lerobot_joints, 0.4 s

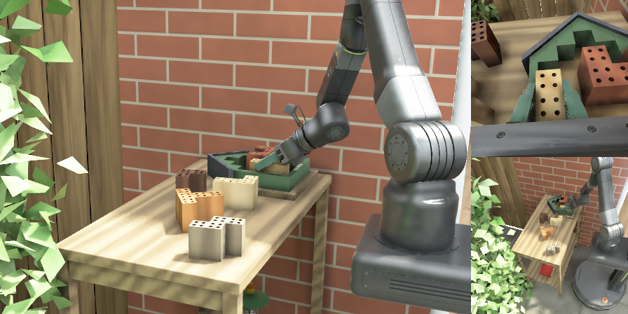R joints 53 44 103 102 40 41, 474 -293 73, 82 -4 -57, -5 -100 0, 32. Torso joints 461. Base. Camera 30 1202 525, 32 -91 -27, -94 -33 1
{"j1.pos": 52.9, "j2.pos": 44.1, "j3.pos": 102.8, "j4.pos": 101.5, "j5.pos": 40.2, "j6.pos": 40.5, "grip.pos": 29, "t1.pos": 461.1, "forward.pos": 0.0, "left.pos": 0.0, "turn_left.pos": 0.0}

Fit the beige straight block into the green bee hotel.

{"j1.pos": 52.9, "j2.pos": 44.2, "j3.pos": 102.8, "j4.pos": 101.6, "j5.pos": 40.1, "j6.pos": 40.5, "grip.pos": 41, "t1.pos": 461.0, "forward.pos": -0.2, "left.pos": 0.0, "turn_left.pos": 0.0}
